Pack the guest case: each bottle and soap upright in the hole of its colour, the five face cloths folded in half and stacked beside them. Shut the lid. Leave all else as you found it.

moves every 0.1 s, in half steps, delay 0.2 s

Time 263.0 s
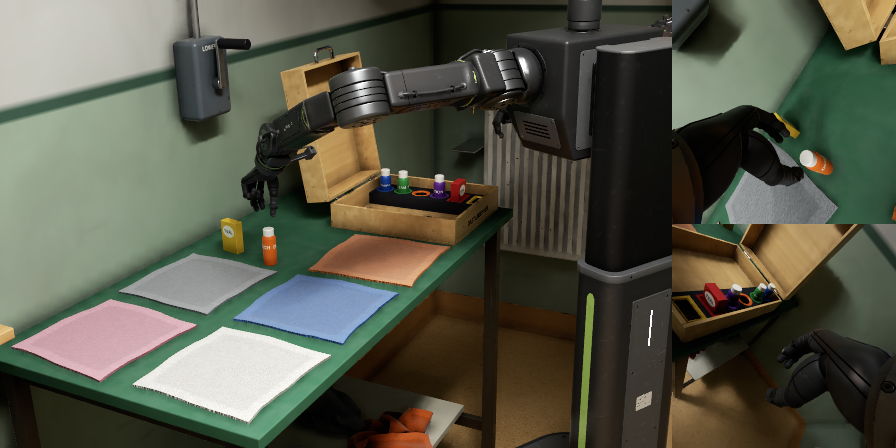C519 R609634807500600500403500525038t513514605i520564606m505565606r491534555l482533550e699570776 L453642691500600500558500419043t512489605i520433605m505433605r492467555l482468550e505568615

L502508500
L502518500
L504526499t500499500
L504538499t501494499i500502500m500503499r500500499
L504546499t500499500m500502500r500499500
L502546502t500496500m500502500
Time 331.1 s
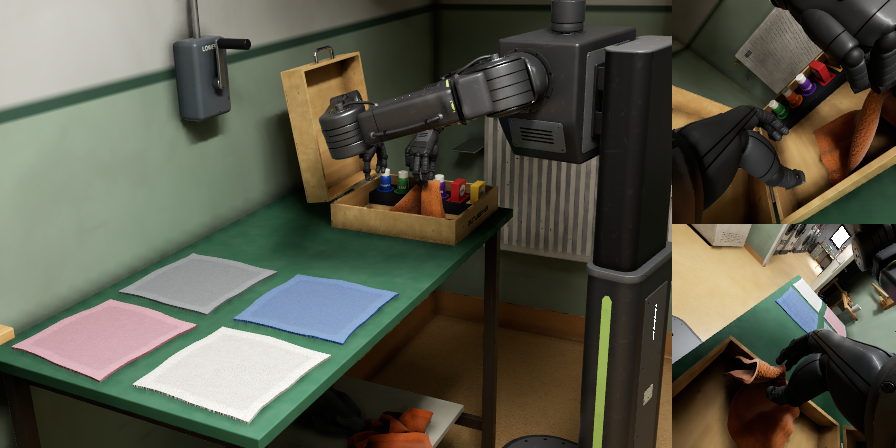C519 R545640729500600501451501413027t513519605i520558606m505558606r492534555l482533550e616581788 L515640747500600499451499413052t512493605i520428605m505428605r492466555l482468550e500592654

R501502494t500505500m501495500
Rt500505500i500494500m500494500
R501502494t499505499m500495499
R499500494t499506499i499494499m500493499
Ri499492499m500494499
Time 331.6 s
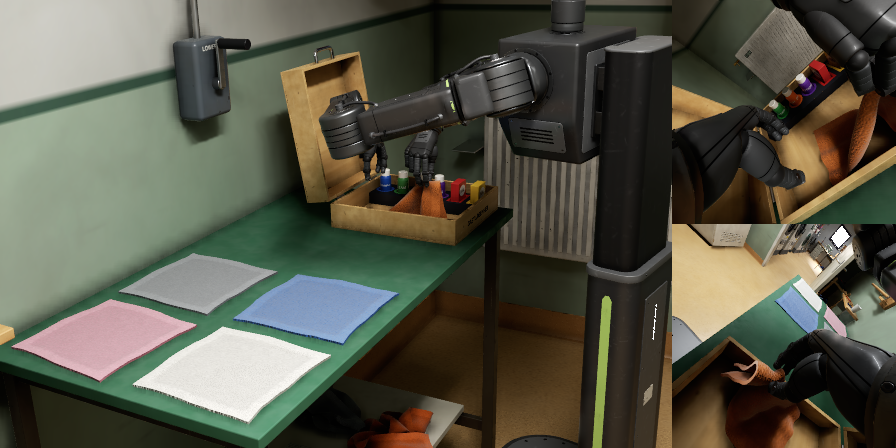C519 R545641729500600501451501413014t513524605i521551606m505551606r492534555l482533550e615582788 L515640747500600499451499413052t512493605i520428605m505428605r492466555l482468550e500592654

R499500496t500504500m500494499
Rt500504501i500494500m500495500
Rt500504500i500494499m500495500
R504498499t501507499i500493498m500494499
R507498503t501509499i499494498m500493499
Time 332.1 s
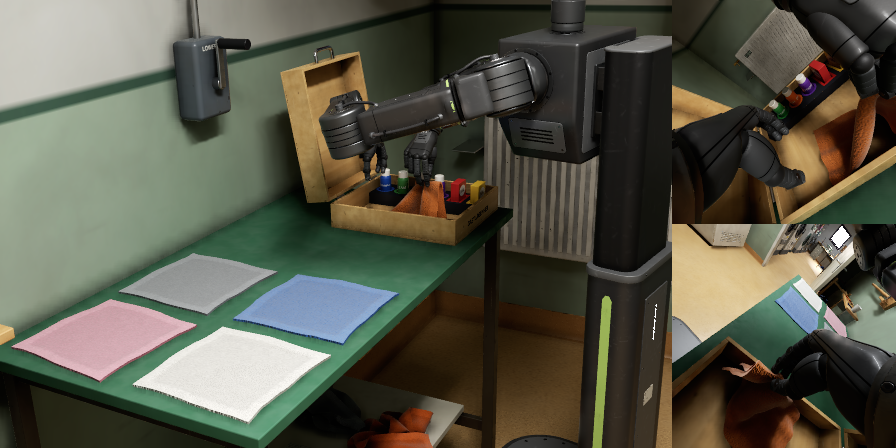C519 R544641728500600501451501413004t512527605i521544606m505545606r492534555l482533550e615582788 L515640747500600499451499413052t512493605i520428606m505428605r492466555l482468550e500592654

R512500510500498500500t501507498i498497499m500497498
R516500517t502513497i497495498m499494497r500500499l500500499e518496507
R523500524500496500500t502518494i496491496m498491495r500500497l500500498e526496509
R529500531500496500500t502518494m499490495e533496510
R531502535500494500500l501500498
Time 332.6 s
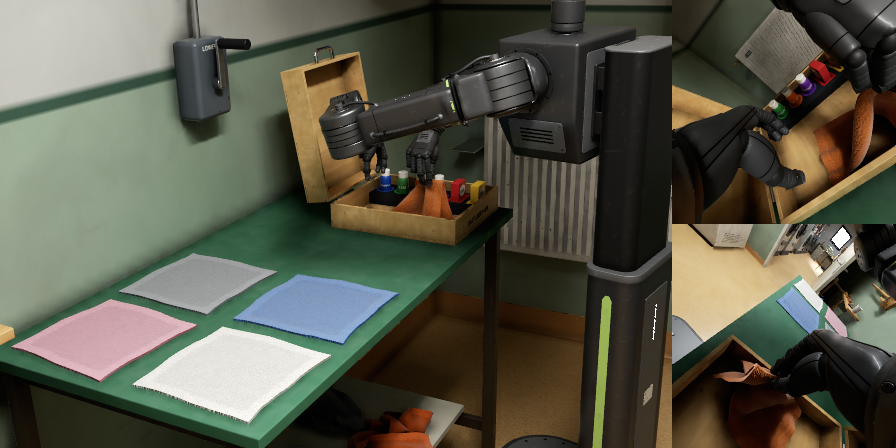C519 R546641731500600501452500412002t511528605i521542606m505544607r492534554l482533549e618581789 L515640747500600499451499413052t512493605i520428605m505428605r492466555l482468550e500592654

R532502538r500500498l501500498
R534502538500494500500r500500498
R534500538r500500498l500500498
R534500536500494500500r500500498l500500498
R531500535500494500500r500500498
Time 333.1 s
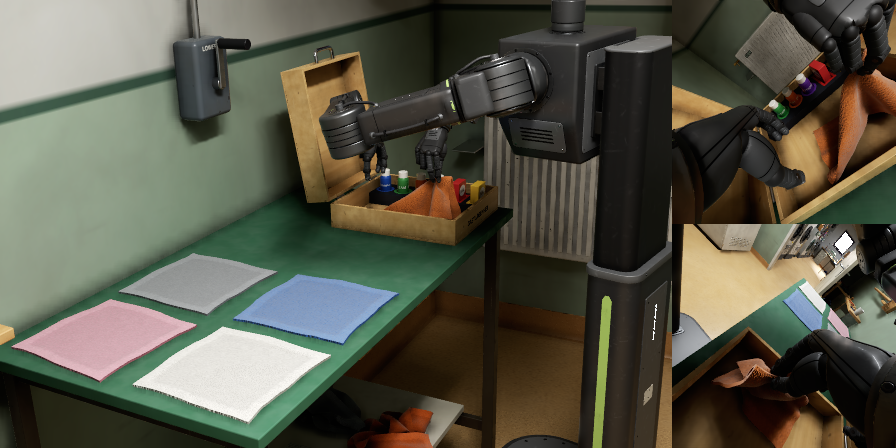C519 R553642739500600500455500410002t512529605i521542605m508543607r492534551l482533546e626582791 L515640747500600499451499413052t512493605i520428606m505428605r492466555l482468550e500592654

R529500531r500500498l500500498
R524500526502496500500r500501498
R518500519l500501499
R513500512l500501499
R507500507500498498500r500501499
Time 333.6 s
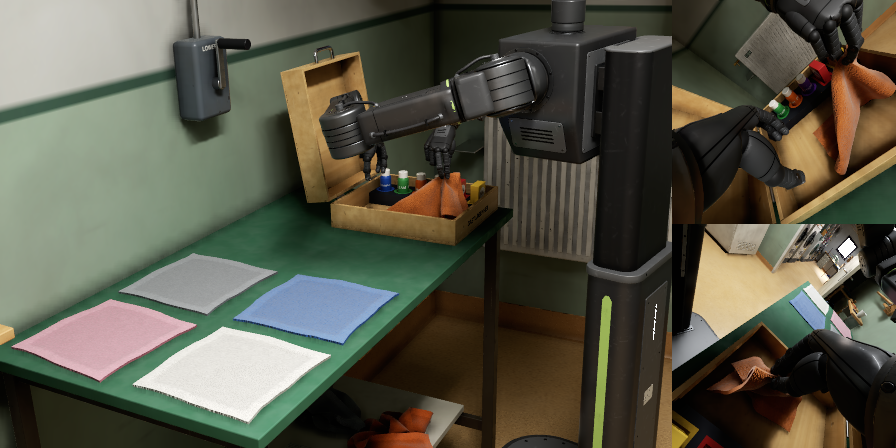C519 R558642745499600501458500409002t512529605i521542605m508543607r492534548l482533544e633582792 L515640747500600499451499413052t512493605i520428605m505428605r492466555l482468550e500592654

Rl500501499
hold
R502498498500500500500r499501499
hold
hold
L502500498500496500500
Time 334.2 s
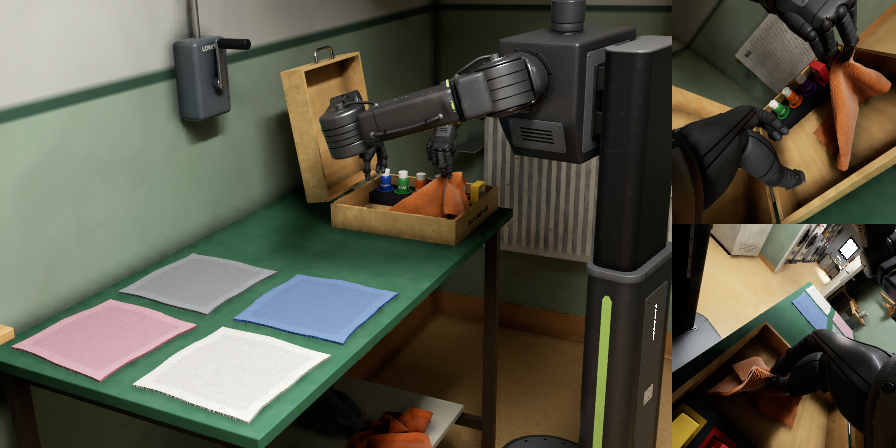C519 R559642746500600500459500409002t512529605i521542605m508543607r491536547l482535543e634582792 L515640747500600499451499413052t512493605i520428605m505428605r492466555l482468550e500592654

L503500495500494498500
L507504493499488494500
L510506490498482492500
L514510487500476488500i500501500m500501500
L518512486499470486500t501499500e498506478
L517514484499466484500t501496500i500502500m500502500e497506476
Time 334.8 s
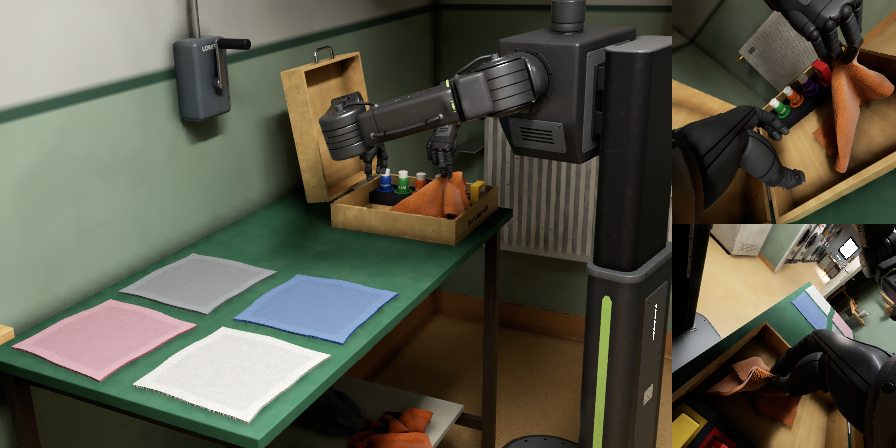C519 R559642746500600500459500409002t512529605i521542605m508543607r491536547l482535543e634582792 L516641746504600499459500409052t512493605i520428605m505428605r492466555l482468550e500593652

L519516484498462482500t500499500
L519516482498462482500t500496500i500502500m500502500
L521516482498462482500t500500499i500500499m500501500
L521516482498464482500t500501500i500501500
L519516482496464482500t500501500
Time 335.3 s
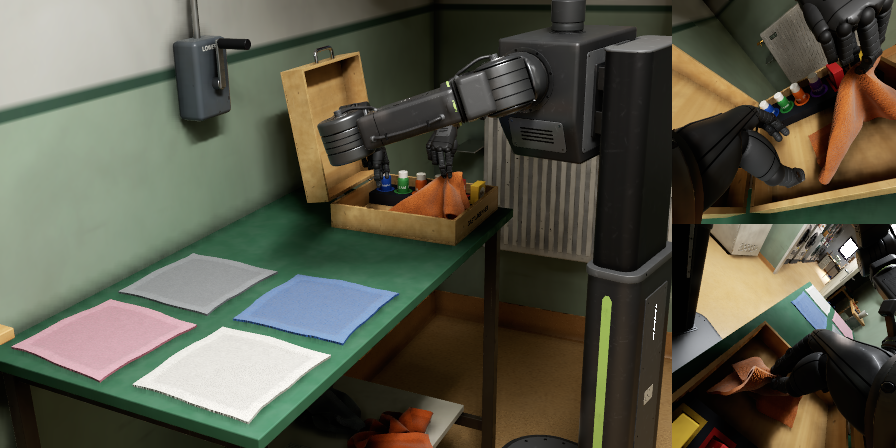C519 R559642746500600500459500409002t512529605i521542605m508543607r491536547l482535543e634582792 L520644744515599500481503402047t513490605i520430605m505430605r492466555l482468550e499595647

L521516482496464482500
L521516482496462482500t500499500
L523522481498462482500m500501500
L523530483498464482500
L524540489499474486500
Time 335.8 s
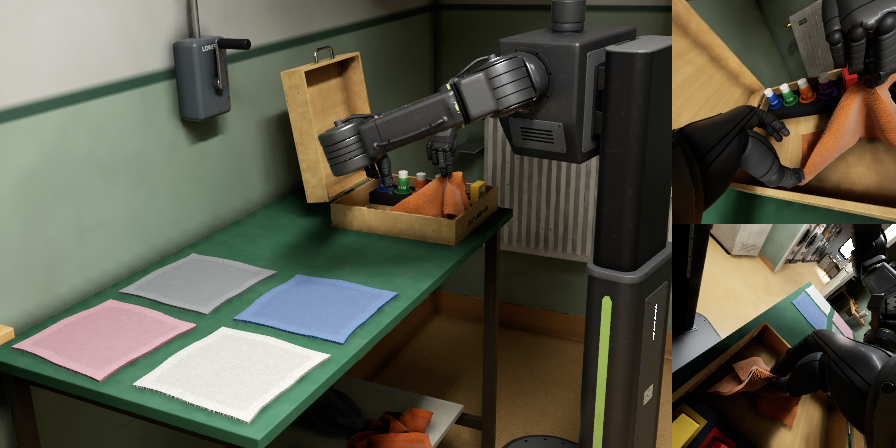C519 R559642746500600500459500409002t512529605i521542605m508543607r491536547l482535543e634582792 L524648740527596503508501400047t513490604i520431605m505430605r492466555l482468550e500599642

L525548495498484492500
L522548500499492496500e511524506
L518544500
L513532502
L510522500
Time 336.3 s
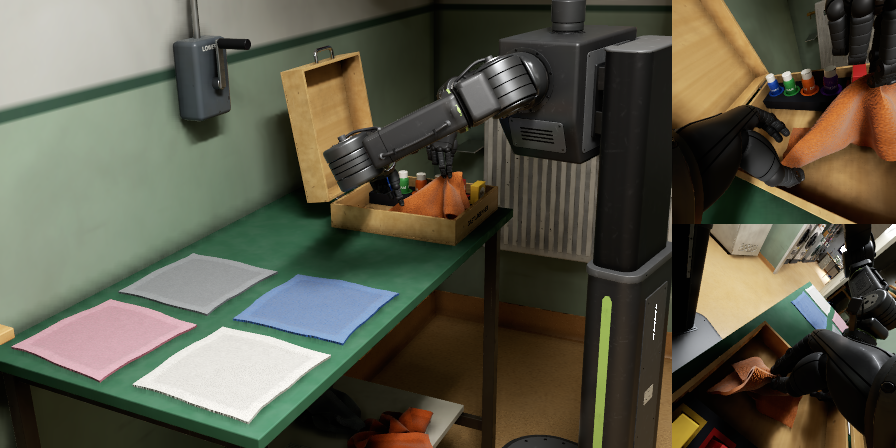C519 R559642746500600500459500409002t512529605i521542605m508543607r491536547l482535543e634582792 L529656739533594507523499403046t513490604i520431605m505431605r492466555l482468550e503605641

hold
hold
L502500498
hold
hold
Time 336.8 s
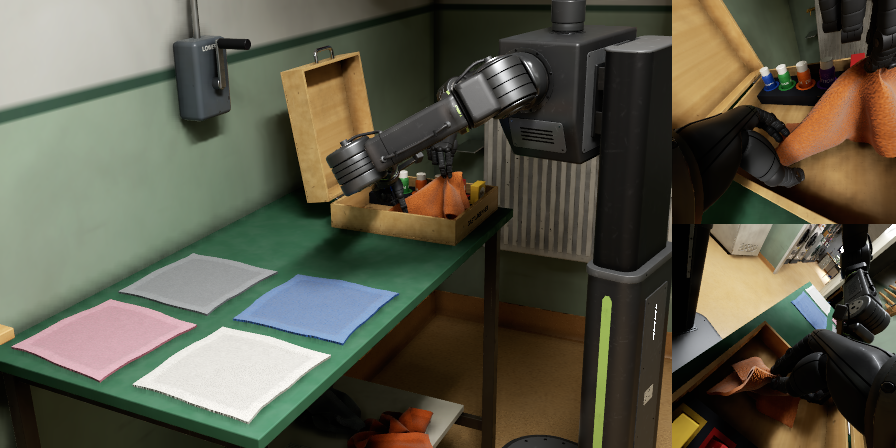C519 R559642746500600500459500409002t512529605i521542605m507543607r491536547l482535543e634582792 L530660739534594507523499403046t513490604i520431605m505431605r492466555l482468550e503606641

hold
L502500498t500497500i500503500m500503500
L502502500t500495500i500505500m500505500
Li500505500
Lt500496500i500505500m500505500
Lt500496500i500505500m500505500
Lt500496500i500506500m500505500
Lt500496500i500506500m500505500
